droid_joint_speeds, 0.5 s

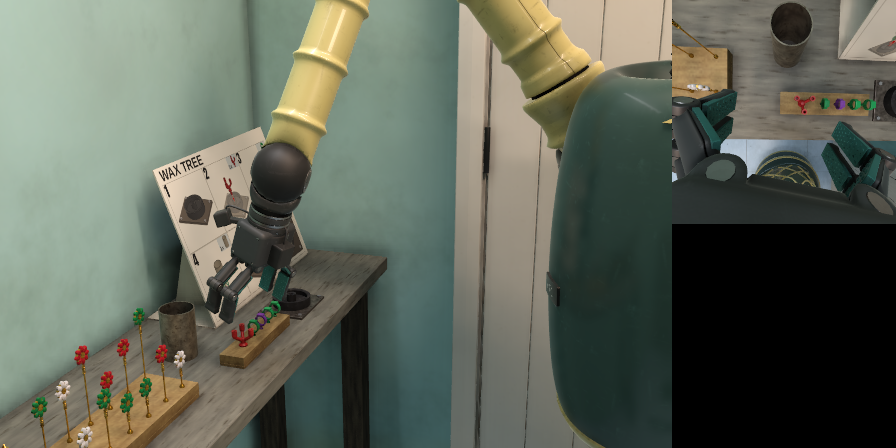R joints 149 10 17 128 103 28 114, 635 -166 114, 29 -14 -95, -57 -82 -5, 112. Torso joints 546. Camera 461 1006 608, 2 -95 -30, -100 -2 -2

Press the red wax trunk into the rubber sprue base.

[-0.07, -0.06, -0.01, -0.06, -0.21, 0.30, 0.53, 0.00, 0.000]
